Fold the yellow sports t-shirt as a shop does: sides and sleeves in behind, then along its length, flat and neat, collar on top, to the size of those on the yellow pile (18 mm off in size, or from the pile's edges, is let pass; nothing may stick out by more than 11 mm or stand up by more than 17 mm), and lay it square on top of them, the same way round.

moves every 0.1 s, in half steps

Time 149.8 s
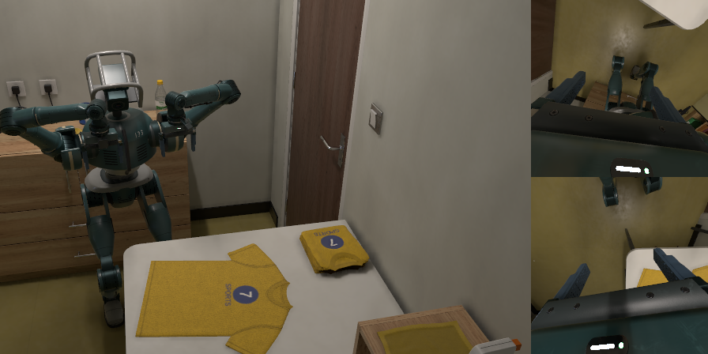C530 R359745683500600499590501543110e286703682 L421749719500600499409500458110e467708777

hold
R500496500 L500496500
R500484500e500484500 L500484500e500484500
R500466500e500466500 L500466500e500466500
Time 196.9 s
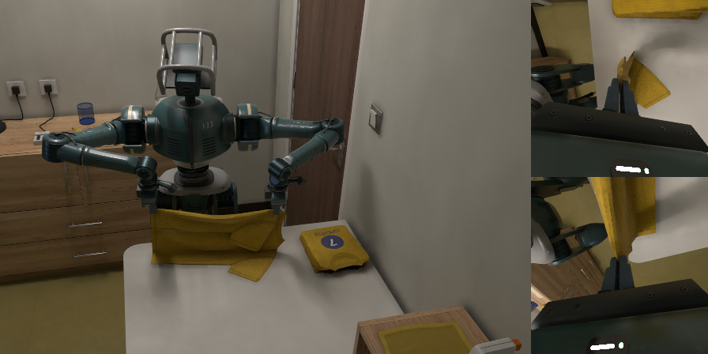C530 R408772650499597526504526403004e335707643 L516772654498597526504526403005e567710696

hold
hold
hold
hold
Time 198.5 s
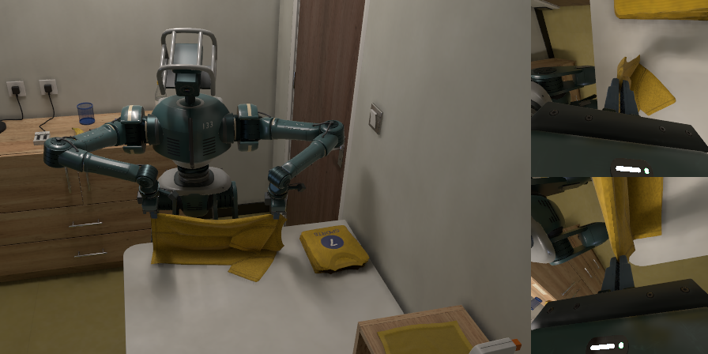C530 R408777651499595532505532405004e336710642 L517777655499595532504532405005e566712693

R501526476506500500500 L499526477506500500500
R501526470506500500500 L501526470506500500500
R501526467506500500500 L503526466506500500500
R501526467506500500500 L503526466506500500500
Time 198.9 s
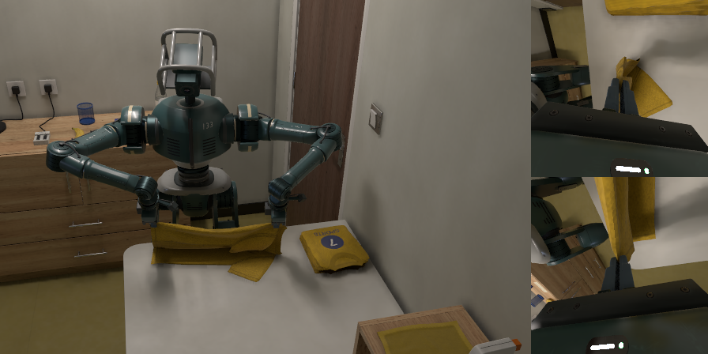C530 R409784645498593537504537407003e338713640 L517784648498593536504536407005e563712686

R501526467506500500500 L503526469506500500500
R500528472504500499500 L502526472504500499500
R500528472504500499500 L501526473504500499500
R501526473 L500526472
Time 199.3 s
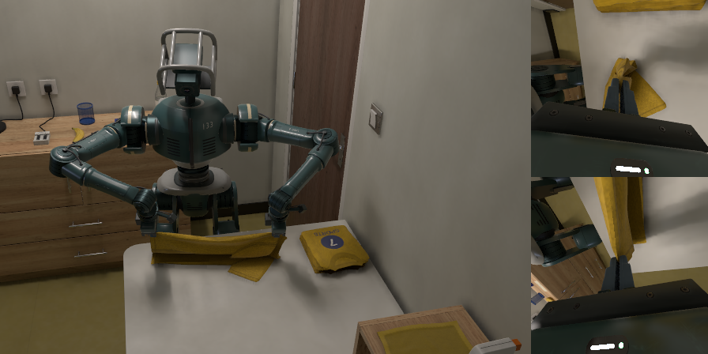C530 R409789638499592540505540409003e341717638 L517789642499592540504540408005e560713678

R501526470504500502500 L501528470503500500500
R501526470506500500500 L504526471504500499500
R501526473 L502524472506500500500
R501524473504500499500 L501524473
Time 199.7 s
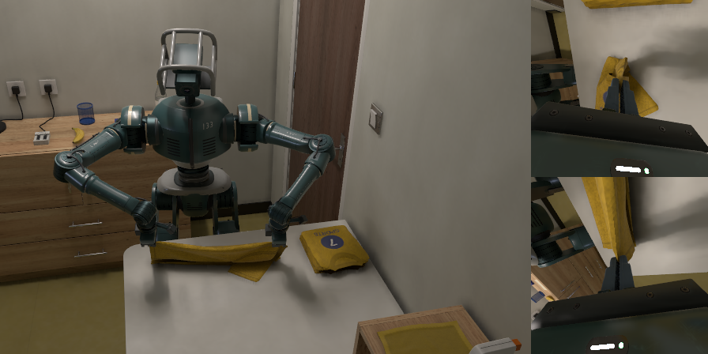C530 R409795632498590543505543410003e344720636 L517795636498590543504543410005e556716672

R501524473 L501522473503500500500
R502522475503500500500 L502522475503500500500
R501522473503500500500 L502522475503500500500
R501520473503500500500 L502520475503500500500
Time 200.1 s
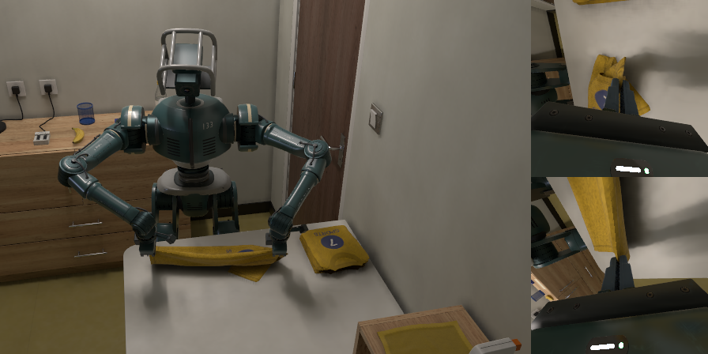C530 R409800627498589546505546411003e348724635 L518800631498589545504545411005e552719667

R501520476503500500500 L501518473
R502516477503500500500 L501518476502500499500
R501510486 L501512486502500499500
L500504494
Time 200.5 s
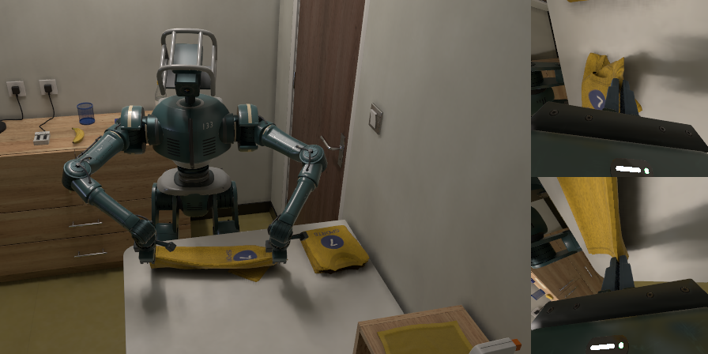C530 R409803623498588547505547412003e351726634 L518803626498588547504547412005e548722662

hold
R500500500
hold
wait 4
R500510484 L501510486e486500486
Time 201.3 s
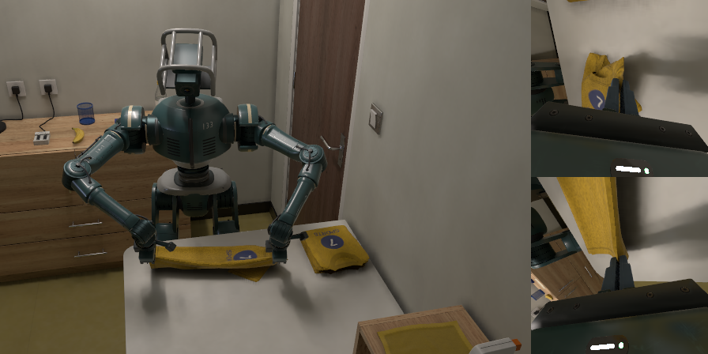C530 R409803623498588547504547412003e351726634 L518803626498589546504547412005e548722662

R500520472503500500500 L501520473503500500500
R500524466 L500524466
R501524467 L501522467
R501520470 L501518473
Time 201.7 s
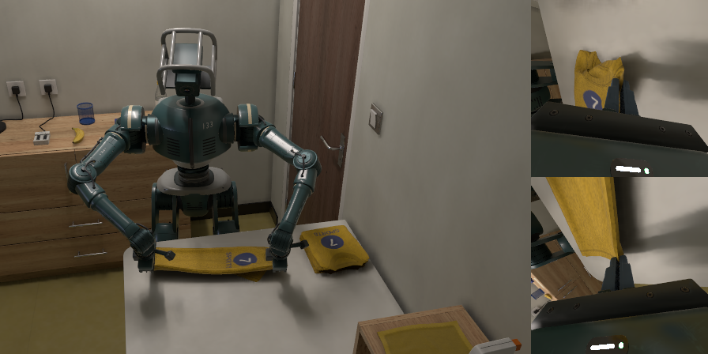C530 R410807616498588548504548413003e356730632 L518807620498588548504548412005e542725657

R499520474501502502500 L501518473500500500500
R499518477 L501518476503500500500
R500516479 L500516479
R502514480 L502516480
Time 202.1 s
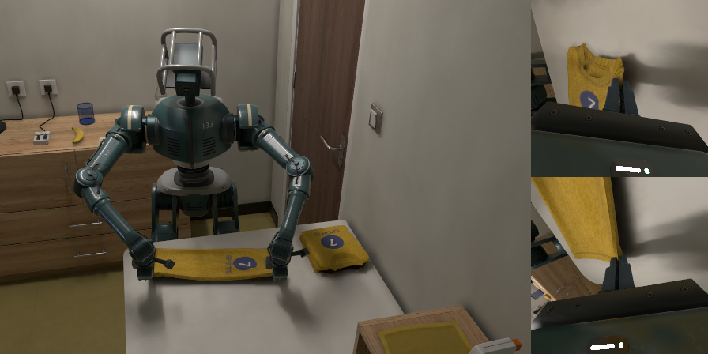C530 R410811611498587549503549413003e361733631 L518811615497587549504549413005e536729653

R501514483502498499500 L502514480500502500500
R501514483 L501514483
R500512484 L500512484502500499500
R500510484501500502500 L501510486
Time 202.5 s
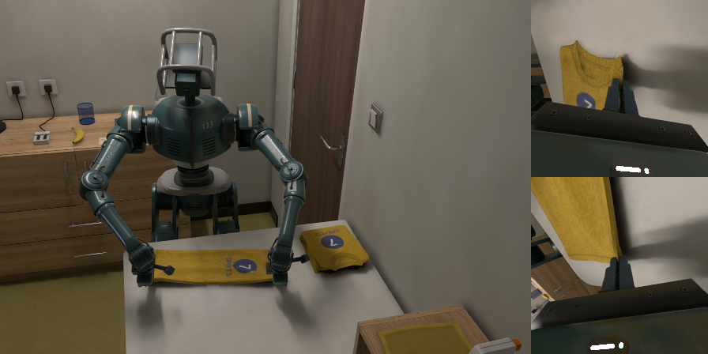C530 R410814607498587550504550413003e365735631 L518814611498587550504550413005e530733651

R500508487 L501508486
R500508487 L501506486
R500506487 L500504487
L499502493
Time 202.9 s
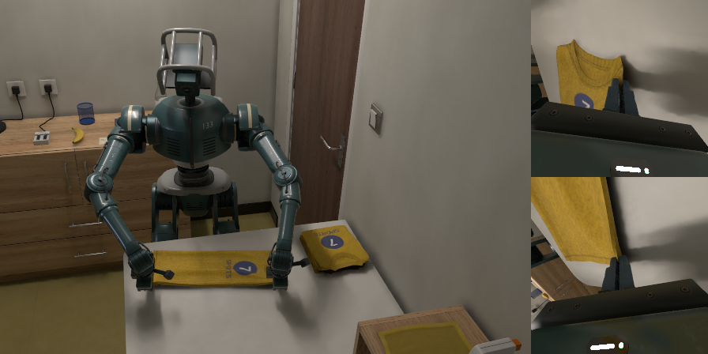C530 R410815604497587550504550414003e369737631 L518815609498586550504550414005e525736649

hold
hold
hold
hold
R500502494497502500500 L500502494497500500500
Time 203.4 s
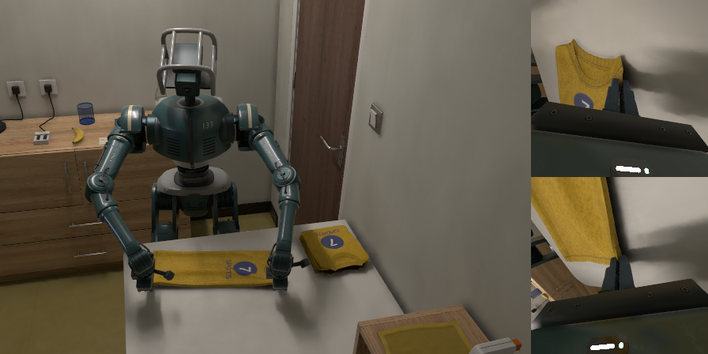C530 R410816604497587550504550413003e369737631 L518815608498587550504550413005e525736649

R499502490494502500500 L501502489493500501500
R500502487493500498500 L501502486493500501500
R500502487493500498500 L502502487493500501500
L501502492
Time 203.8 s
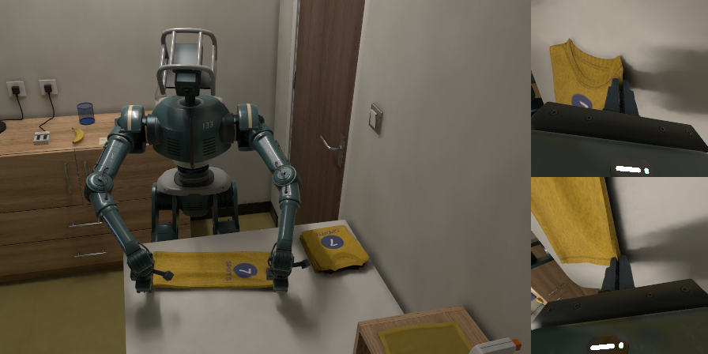C530 R410816602499589546504546411004e369737631 L519816606497589546504546411005e525736649

hold
hold
hold
hold
R500500500498500501510 L500502500499500498505
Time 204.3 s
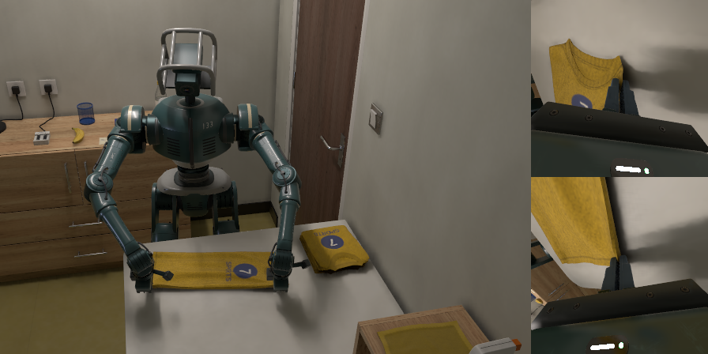C530 R410816602499589545504546411004e368737631 L519816605497589545504545411005e525736649

R500500500498500501515 L500500500497500500514
R502498499497500500500 L500498500497500500500
R502498499497498500510 L500498500497500500510
R502496499 L500498500
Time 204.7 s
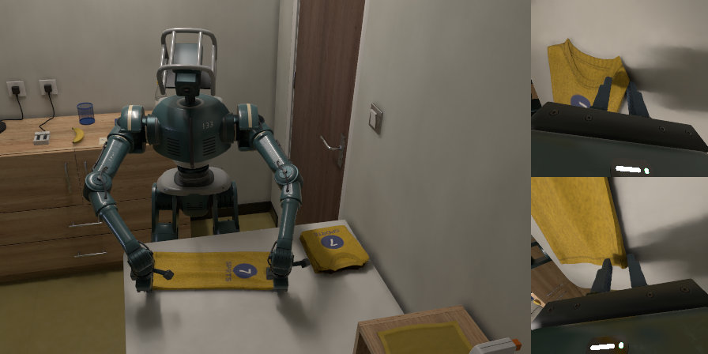C530 R410816602498590544504544410028e368736631 L519816605498590543504543410028e527735649

R502496499497500500510 L500498500499500498510
R502496499497500500500 L499496498
R500496497496500501504 L500496497497500500504
R499492496493500501500 L500494497492500499500
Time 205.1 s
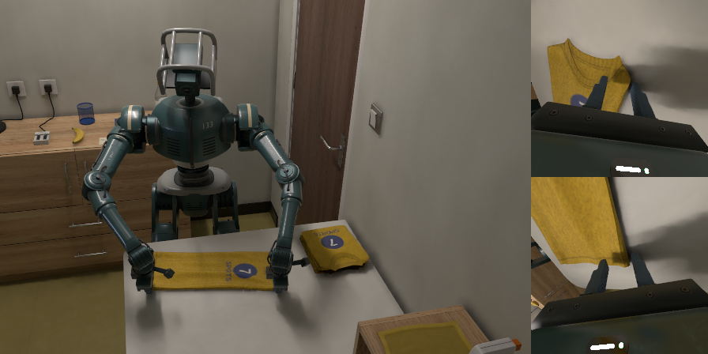C530 R410815601498591541504541409040e367735631 L519815605498591542504542409040e528734650

R500490494489500499503 L502490496487500500503
R500486494487500500500 L502484493486500499500
R501482492486500499503 L501482492486500499503
R499478493486500499500e479470500 L499480493486500499500
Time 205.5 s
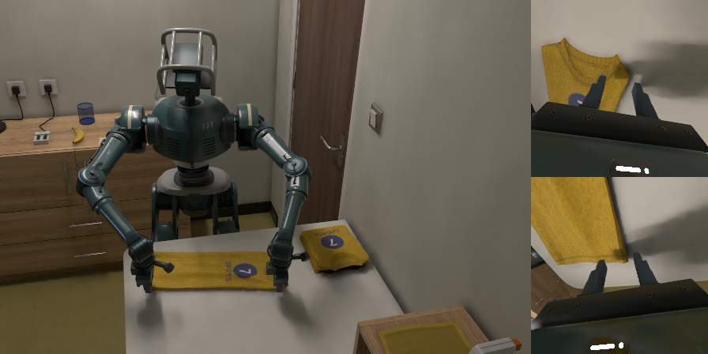C530 R410812600498594533504533406046e363731631 L519812604499594533504533406046e534729652

R500476494486500499504 L499478496486500499504
R502476499484500500500 L499478498487500500500
R503476503484500500503 L497476503486500502503
R505474506486500499500 L494474505484500500500
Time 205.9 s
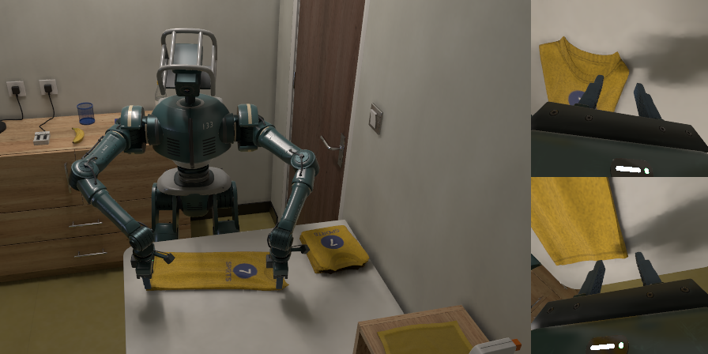C530 R411806600499598521505521402053e358725631 L518806604499598522505522402053e540724656

R506472508486500499504 L491472508484500500504
R507470512484500500500 L489472512484500500500
R510468515484500500503 L489468515484500500503e529464528
R511466517486500499500 L489466517486500499500e526466528
